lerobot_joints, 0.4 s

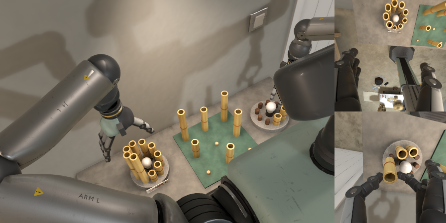R joints 89 61 -113 88 -65 1 12, 509 -439 1005, 0 1 -100, -25 97 1, 26, tips 0 -23 144, 23 78 145, 0 20 146, -23 78 144. L joints 146 49 -133 123 -75 30 -116, 438 282 1294, 0 0 -100, 0 -100 0, 126, tips 0 76 145, 23 -74 147, 0 -74 147, -23 -74 147. Torso joints 935. Base. Camera -39 272 1953, 60 -17 -78, -44 -89 -15
{"right_j1.pos": 88.7, "right_j2.pos": 61.3, "right_j3.pos": -113.2, "right_j4.pos": 87.7, "right_j5.pos": -65.3, "right_j6.pos": 0.8, "right_j7.pos": 12.1, "right_grip.pos": 20, "right_thumb_x.pos": 0.0, "right_thumb_y.pos": -23.0, "right_thumb_z.pos": 144.4, "right_index_x.pos": 23.0, "right_index_y.pos": 78.1, "right_index_z.pos": 145.3, "right_middle_x.pos": 0.0, "right_middle_y.pos": 20.3, "right_middle_z.pos": 145.8, "right_ring_x.pos": -23.0, "right_ring_y.pos": 77.8, "right_ring_z.pos": 144.5, "left_j1.pos": 146.3, "left_j2.pos": 48.9, "left_j3.pos": -132.8, "left_j4.pos": 122.8, "left_j5.pos": -74.8, "left_j6.pos": 30.3, "left_j7.pos": -115.5, "left_grip.pos": 100, "left_thumb_x.pos": 0.0, "left_thumb_y.pos": 75.7, "left_thumb_z.pos": 144.9, "left_index_x.pos": 23.0, "left_index_y.pos": -74.0, "left_index_z.pos": 146.6, "left_middle_x.pos": 0.0, "left_middle_y.pos": -74.0, "left_middle_z.pos": 146.6, "left_ring_x.pos": -23.0, "left_ring_y.pos": -74.0, "left_ring_z.pos": 146.6, "t1.pos": 934.9, "forward.pos": 0.0, "left.pos": 0.0, "turn_left.pos": 0.0}

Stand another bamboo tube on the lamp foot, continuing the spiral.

{"right_j1.pos": 86.9, "right_j2.pos": 61.2, "right_j3.pos": -112.7, "right_j4.pos": 87.9, "right_j5.pos": -64.2, "right_j6.pos": -0.1, "right_j7.pos": 16.2, "right_grip.pos": 9, "right_thumb_x.pos": 0.0, "right_thumb_y.pos": -12.0, "right_thumb_z.pos": 141.1, "right_index_x.pos": 23.0, "right_index_y.pos": 78.0, "right_index_z.pos": 145.4, "right_middle_x.pos": 0.0, "right_middle_y.pos": 3.5, "right_middle_z.pos": 139.6, "right_ring_x.pos": -23.0, "right_ring_y.pos": 77.9, "right_ring_z.pos": 144.4, "left_j1.pos": 146.3, "left_j2.pos": 48.9, "left_j3.pos": -132.8, "left_j4.pos": 122.8, "left_j5.pos": -74.8, "left_j6.pos": 30.3, "left_j7.pos": -115.5, "left_grip.pos": 100, "left_thumb_x.pos": 0.0, "left_thumb_y.pos": 75.7, "left_thumb_z.pos": 144.9, "left_index_x.pos": 23.0, "left_index_y.pos": -74.0, "left_index_z.pos": 146.6, "left_middle_x.pos": 0.0, "left_middle_y.pos": -74.0, "left_middle_z.pos": 146.6, "left_ring_x.pos": -23.0, "left_ring_y.pos": -74.0, "left_ring_z.pos": 146.6, "t1.pos": 934.9, "forward.pos": 0.0, "left.pos": 0.0, "turn_left.pos": 0.0}
